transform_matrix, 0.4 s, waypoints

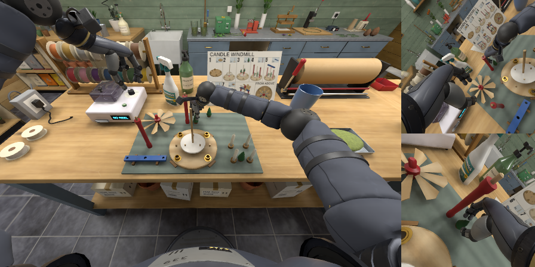R 663 -4 60, 0 -1 -100, 96 30 -1, 25, tips 15 26 124, 24 65 126, 7 66 125, -10 40 66, -21 39 60. L 550 202 310, 0 0 -100, -86 50 0, 38, tips 15 -20 125, 24 -73 125, 6 -73 125, -10 -40 66, -21 -39 60. Base. Head -3 49. Camera 129 -4 523, 66 -3 -75, -5 -100 0
right matrix: -0.296 0.955 -0.003 0.663 0.955 0.296 -0.008 -0.004 -0.007 -0.005 -1.000 0.060; gripper: 0.025; thumb: 0.015 0.026 0.124; index: 0.024 0.065 0.126; middle: 0.007 0.066 0.125; ring: -0.010 0.040 0.066; little: -0.021 0.039 0.060
left matrix: -0.502 -0.865 0.001 0.550 -0.865 0.502 -0.004 0.202 0.003 -0.003 -1.000 0.310; gripper: 0.038; thumb: 0.015 -0.020 0.125; index: 0.024 -0.073 0.125; middle: 0.006 -0.073 0.125; ring: -0.010 -0.040 0.066; little: -0.021 -0.039 0.060
base: 0.000 0.000 0.000
head: -0.050 0.849

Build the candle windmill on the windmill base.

right matrix: -0.288 0.958 0.000 0.662 0.958 0.288 0.002 -0.004 0.002 0.000 -1.000 0.043; gripper: 0.003; thumb: 0.015 0.031 0.124; index: 0.024 0.058 0.126; middle: 0.007 0.060 0.125
left matrix: -0.489 -0.873 -0.002 0.549 -0.873 0.489 -0.002 0.201 0.003 0.001 -1.000 0.310; index: 0.024 -0.072 0.125; little: -0.022 -0.039 0.059
base: 0.000 0.000 0.001
head: -0.052 0.848
